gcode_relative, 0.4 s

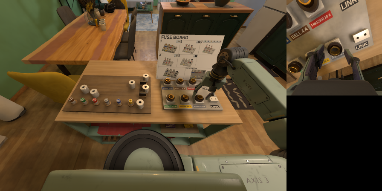R 580 -339 78, 0 0 -100, -45 -89 0, 60. Base. Head 1 53. Camera 230 1 537, 60 1 -80, 1 -100 0

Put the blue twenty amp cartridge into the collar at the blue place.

G91 G1 X-5.6 Y83.6 Z32.3 A0.1 B-0.3 C3.1 S60.3
